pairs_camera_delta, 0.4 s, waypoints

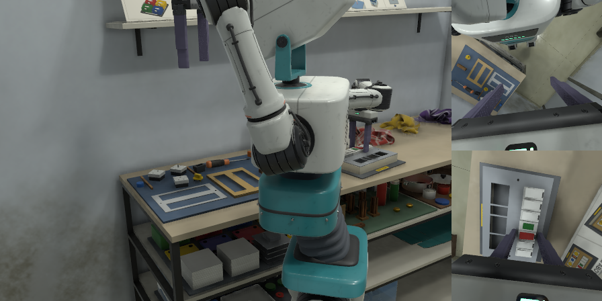R 560 -12 1843, 4 95 31, -59 -23 78, 59. L -77 -224 1081, 4 95 31, -30 30 -90, 128. Base. Camera 634, -4 -95 -31

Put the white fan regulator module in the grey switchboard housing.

R: position x=+0 y=-11 z=-4 rotation rx=-0.1 ry=+0.5 rz=+0.1 | L: position x=+0 y=+0 z=+0 | base forward=+0 left=+0 turn_left=+0.0
